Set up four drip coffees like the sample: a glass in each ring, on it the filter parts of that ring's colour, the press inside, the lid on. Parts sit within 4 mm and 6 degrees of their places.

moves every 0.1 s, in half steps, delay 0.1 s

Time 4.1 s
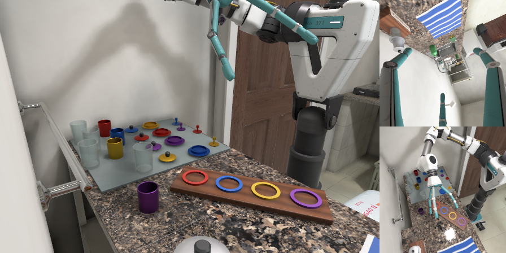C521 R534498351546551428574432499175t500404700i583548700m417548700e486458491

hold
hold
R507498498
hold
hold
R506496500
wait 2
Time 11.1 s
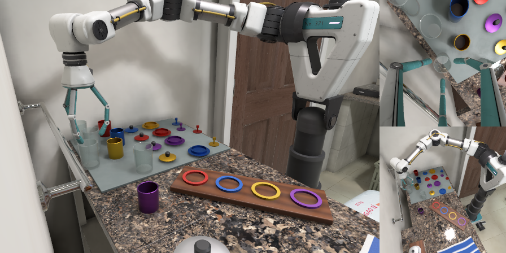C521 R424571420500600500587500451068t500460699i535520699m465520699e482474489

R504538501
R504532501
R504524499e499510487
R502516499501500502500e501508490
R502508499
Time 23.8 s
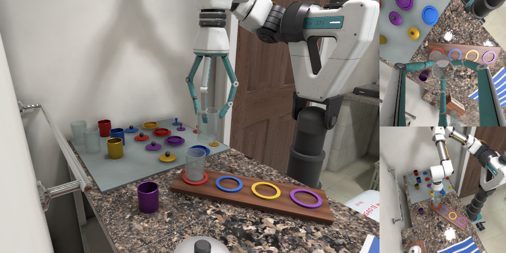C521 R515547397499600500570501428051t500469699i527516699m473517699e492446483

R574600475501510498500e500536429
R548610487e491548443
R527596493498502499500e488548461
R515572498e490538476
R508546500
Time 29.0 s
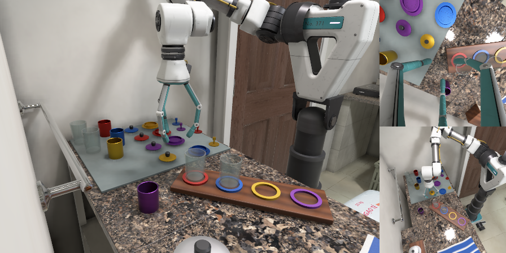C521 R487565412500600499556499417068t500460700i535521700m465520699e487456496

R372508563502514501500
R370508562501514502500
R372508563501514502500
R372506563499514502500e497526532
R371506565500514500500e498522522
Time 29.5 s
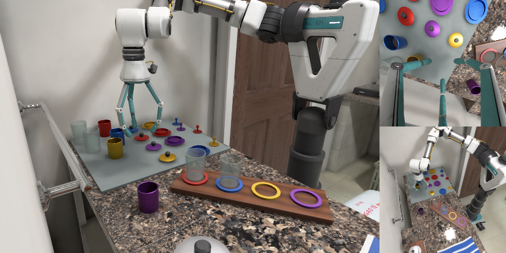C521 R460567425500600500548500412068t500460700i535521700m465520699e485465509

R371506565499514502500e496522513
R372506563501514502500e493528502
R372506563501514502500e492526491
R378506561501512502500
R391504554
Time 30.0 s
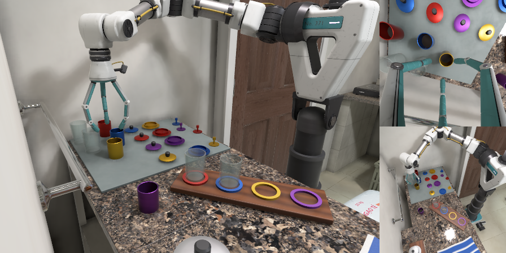C521 R432569439500600500539500408068t500460700i535521700m465520699e484469511

R413502543501506502500
R437500532
R463498519
R483498510
hold
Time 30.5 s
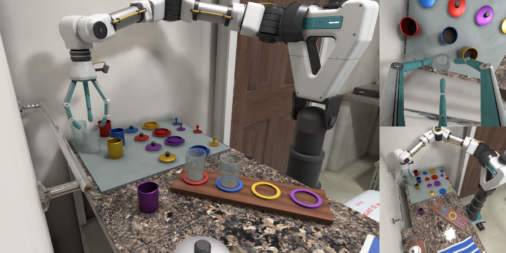C521 R416570447500600500535500406068t500460700i535521700m465520699e483474508

hold
R504496499
hold
R504498499
R505510497498500499500
R505522497
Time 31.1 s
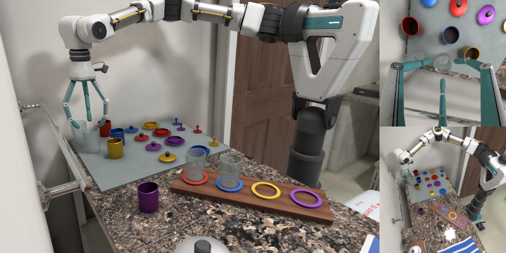C521 R416570447499600500535501406068t500460700i535521700m465520699e483474507

R505532497e495518488
R504536499e496516486
R504532499
R504524499
R504516501
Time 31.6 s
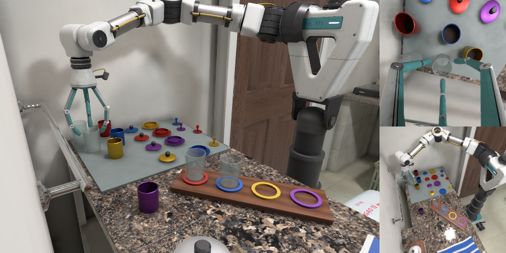C521 R416576446500600500535500406068t500460700i535521700m465520699e482476506

R502510501
hold
hold
R504498499
hold
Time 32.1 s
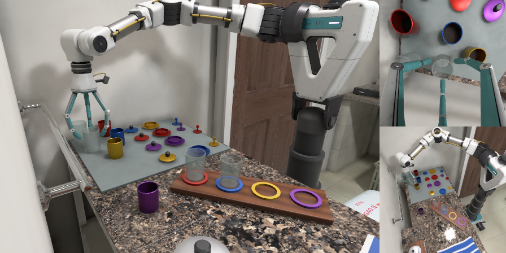C521 R416579446500600500535500406068t500460700i535521700m465520699e482478506

hold
hold
hold
R506496502
R506494502
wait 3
Rt500503500i498498500m502499501
Rt500506500i496497500m504498501
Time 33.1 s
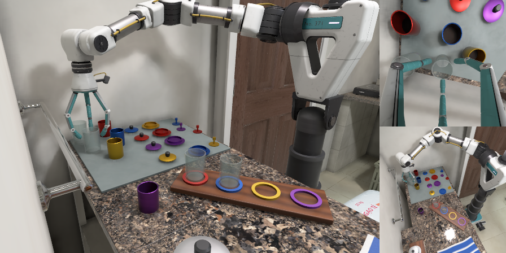C521 R416579447500600500535500406068t500460700i535521700m465520699e482477506

Ri496497500m504498500
Rt500506500i495497500m505497500
Rt500506500i495497500m505497500
Rt500501500i495497500m505497500
Rt500502499i498499499m502499499
Rt500508498i491495498m509494498
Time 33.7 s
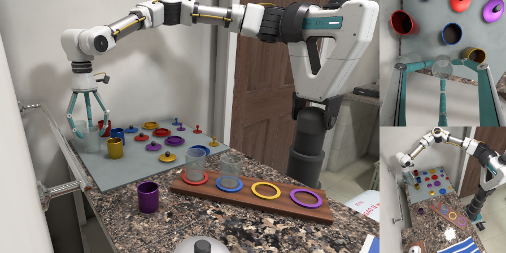C521 R416579447500600500535500406054t500467700i529516700m471517700e482477506

Rt500516496i483491495m517490495
Rt500519495i478487493m523487493
R504494499
R504484499t500516496m522486493
R504468499
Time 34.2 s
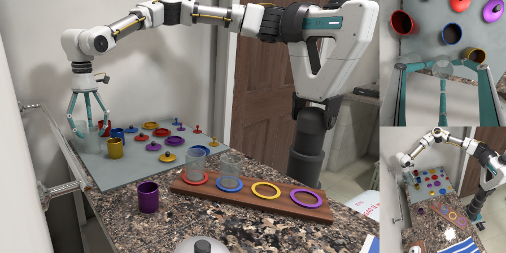C521 R416579447500600500535500406051t500470699i528516699m472517699e482477506

R512438495
R522412490
R547394480e511452520
R572392469e515442521
R600406458
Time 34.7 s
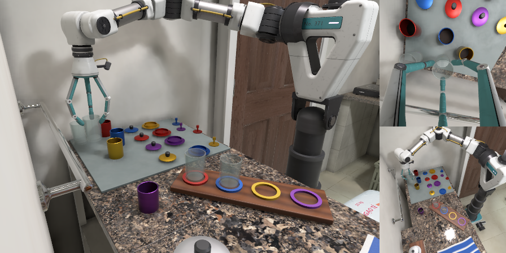C521 R420565445500600499535500406051t500470699i527516699m472517699e483472509

R616424450
R628446445
R632460440e509472505
R636470439e509470496
R637474437e508468488
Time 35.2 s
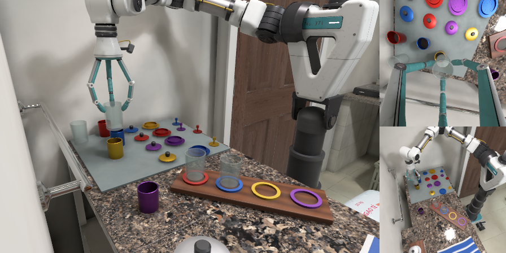C521 R444552434499600500535500406051t500470699i527516699m472517699e487462514

R638476440e507470483
R638478440m523487493e507472477
R638478440e506472471
R638478440e507470462
R636476439e509468455
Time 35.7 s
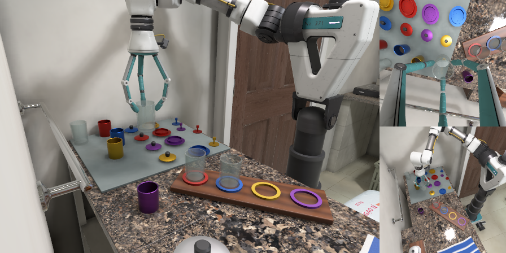C521 R472548421499600500535500406051t500470699i528516699m472517699e489455510

R636478439e509468446
R638478442e512466443
R638478440e514466435
R638478442e518464430
R636478439e522466423
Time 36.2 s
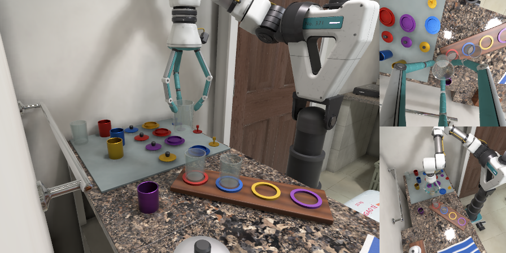C521 R499544409499600500535500406051t500470699i528516699m472517699e491447498

R638478440i478488494e525466420
R636480439e531468415
R638488440e534472410
R636500441e536478404
R629528443e535490400
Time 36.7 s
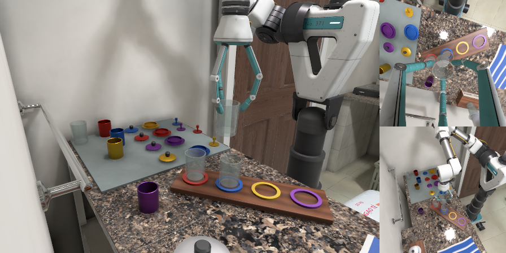C521 R527541396499600500535500406051t500470699i527516699m472517699e497439479

R619554447e532506395
R598588457e525526399
R576608468e516540409
R551616481e507550425
R532608490e502550442
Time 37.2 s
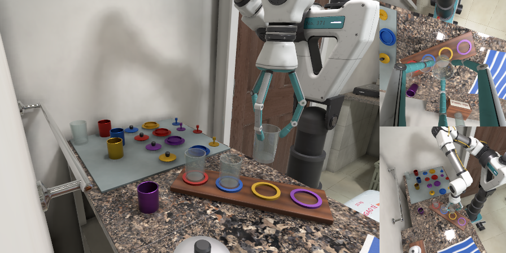C521 R548556386499600500535501406051t500470699i527516699m472517699e504440457

R518584497e497542462
R509558498e496530476
R504536499e496520486
R504522499e496514493
R502512501e497508497
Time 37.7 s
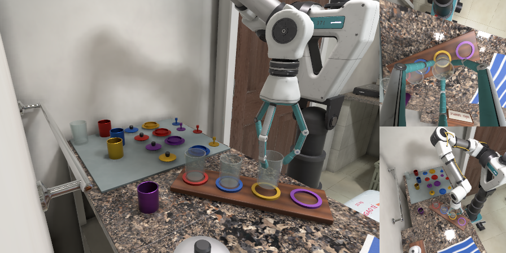C521 R550571385500600500535500406051t500470699i527516699m472517699e505448448

Re498504501
hold
hold
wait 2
R504504501
R502512501500498500500
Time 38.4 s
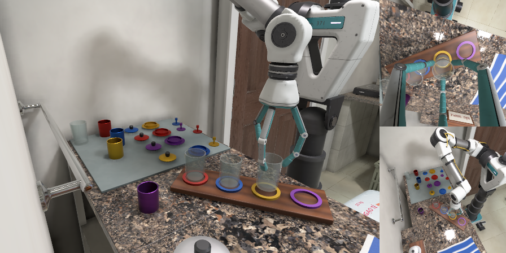C521 R550572385500600500535500406051t500470699i527516699m472517699e505449447

R504520501
R502520501t500515497i478488493
R502516501
R502512501
hold
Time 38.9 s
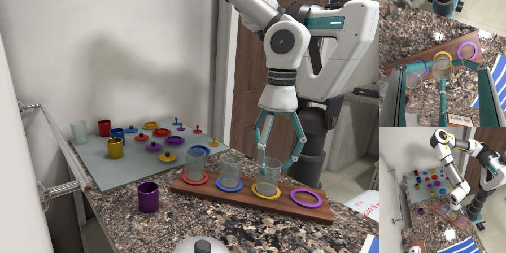C521 R550575386500600500536500407051t500470699i527516699m472517699e504451446

hold
R504498499
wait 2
Rt500508499i489494497m512494497
Rt500501500i500500501m500500501
Rt500499500i501501500m499500500
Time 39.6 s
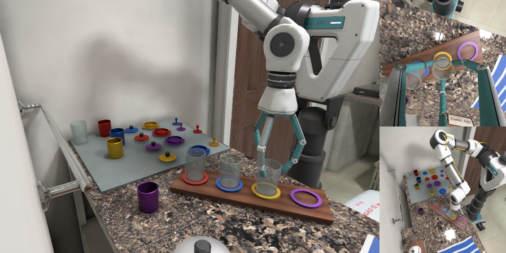C521 R550576386500600500536500407051t500469699i527516699m472517699e504452446

Rt500499500i501501500m499501500
Rt500498499i501501499m499501499
Rt500497500i502501500m498501500
Rt500493500i506503500m495503500
hold
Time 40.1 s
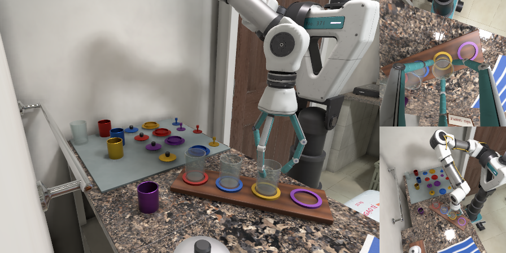C521 R550576386500600500536500407057t500466699i530518699m469518700e504452446

Rt500495500m497501500
hold
R502492501
R502482501
R497460503
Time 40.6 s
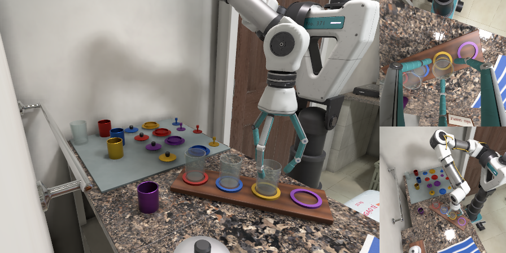C521 R550576386500600500536500407069t500459699i535521699m465520700e504452446

R488434507e495464538
R463426521500502500500e484460564
R429436538500504500500e470468589
R399460554500508500500e457484606
R380480563500514500500e455496612
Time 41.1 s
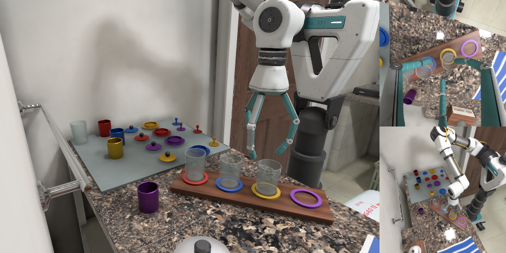C521 R543564389500600499535499406069t500459699i535521699m465520700e502445455

R373492565502516501500
R373498565502518501500
R375502566502520501500e465518606
R375504566502520501500e472518604
R375506566501520502500e469536606
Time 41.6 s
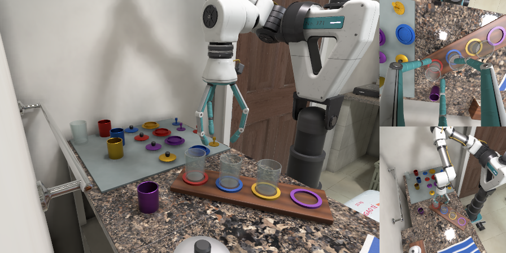C521 R516563403501600500523499403069t500459699i535521699m465520700e493446479

R375506566501520502500e468548610
R373506565499520502500e468566610
R372506567500520500500e474570605
R372506567502520501500
R372506567501520502500
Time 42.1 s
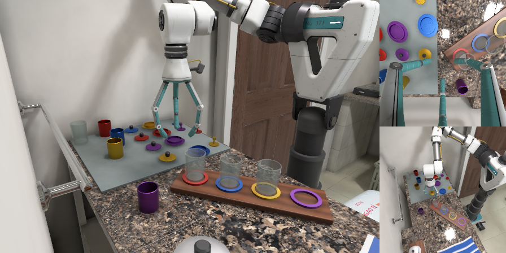C521 R489565417501600499509499400069t500459699i535521699m465520700e487456500

R375504566501520502500e493552573
R375504566501520502500
R375504566501520502500
R372506567501520502500
R373504565499518502500
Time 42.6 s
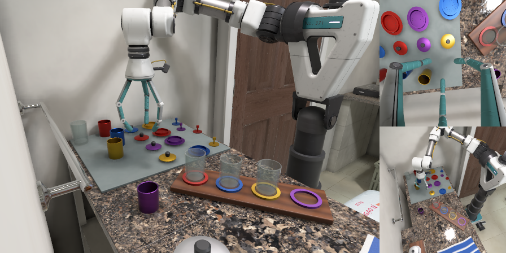C521 R462566431500600500495500400069t500459699i535521699m465520700e486466515

R375504566500518500500e499522518
R373504565500520500500e498520508
R374504568501520502500e495516496
R375504566501520502500e493518488
R375502566501520502500e492520479
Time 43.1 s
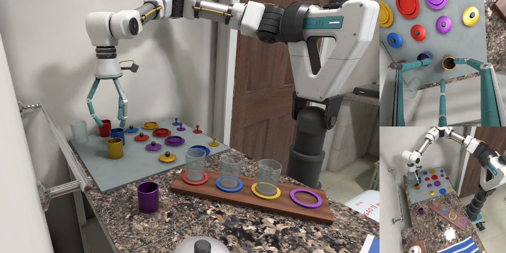C521 R435568445501600500481500402069t500459699i535521699m465520700e486471519

R375504566501520502500e487526465
R373504565501520502500e485532452
R380504563499516502500e483536443
R392502556e484538433
R414502546501506502500
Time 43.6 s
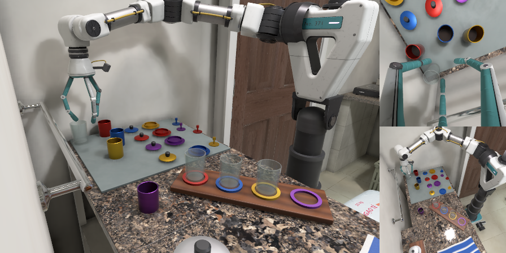C521 R409569458501600500468500405069t500459699i535521699m465520700e483475512

R439500532
R465498519
hold
R498496506499500502500
hold
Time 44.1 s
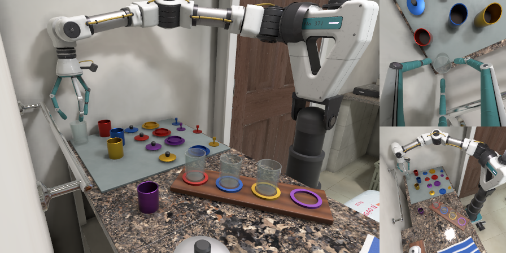C521 R398570464501600500467500406069t500459699i535521699m465520700e481480502

hold
hold
R507508498
R507522498
R507534498
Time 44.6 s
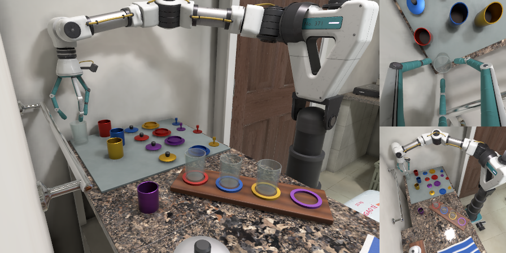C521 R398571464500600500467500406069t500459699i535521699m465520700e481480502

R506536500
R506532500
R506524502
R504516501
R504510499
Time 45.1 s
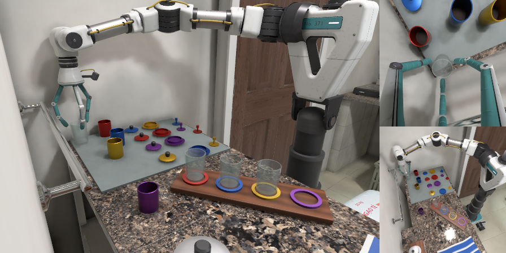C521 R398578464500600500467500406069t500459699i535521699m465520700e481484502

R504504499
hold
hold
hold
Rt500504500i496497500m505497500
hold
